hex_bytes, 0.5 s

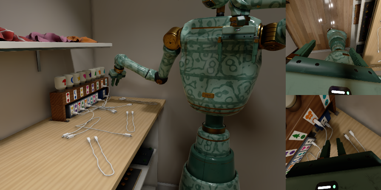R -204 279 1563, -29 86 42, 82 0 57, 21. L 355 53 847, 0 100 0, -83 0 56, 110. Base. Camera 412, 0 22 97, 100 0 0

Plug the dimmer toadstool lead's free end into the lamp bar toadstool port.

5DD8B97A75AC7FCBFCCFC800800800800800800000800800800
